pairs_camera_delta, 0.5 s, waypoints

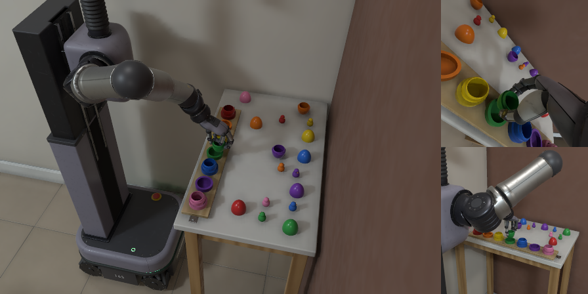R -5 -13 1323, 0 71 70, 95 22 -23, 36, tips 13 15 105, 20 64 105, 5 64 105, -8 34 49. Base. Camera 1796, 0 -72 -70

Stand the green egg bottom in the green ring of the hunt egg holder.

position x=-14 y=+2 z=-3 rotation rx=-0.1 ry=-0.2 rz=+0.2 grip=-15 thumb thumb_x=+0 thumb_y=+11 thumb_z=-2 index index_x=+0 index_y=-5 index_z=-1 middle middle_x=+0 middle_y=-6 middle_z=-1 ring ring_x=-1 ring_y=+2 ring_z=-2 | base forward=+0 left=+0 turn_left=+0.0
